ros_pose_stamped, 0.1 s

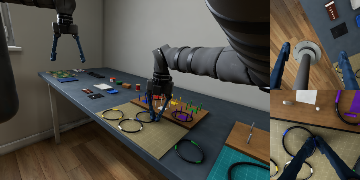R 556 -121 15, 0 0 -100, 11 -99 0, 4. L 480 338 210, 1 0 -100, 64 -77 1, 124. Camera 58 -290 301, 83 47 -31, 51 -86 8
right_pose: {position: {x: 0.5560, y: -0.1208, z: 0.0154}, orientation: {x: -0.999, y: -0.054, z: 0.000, w: 0.000}}
right_gripper: {position: 0.0040}
left_pose: {position: {x: 0.4797, y: 0.3378, z: 0.2101}, orientation: {x: 0.940, y: 0.340, z: 0.003, w: 0.002}}
left_gripper: {position: 0.1240}

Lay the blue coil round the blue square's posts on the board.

right_pose: {position: {x: 0.5552, y: -0.1211, z: 0.0102}, orientation: {x: -0.998, y: -0.055, z: 0.000, w: -0.001}}
right_gripper: {position: 0.0000}
left_pose: {position: {x: 0.4801, y: 0.3377, z: 0.2099}, orientation: {x: 0.940, y: 0.340, z: 0.002, w: 0.002}}
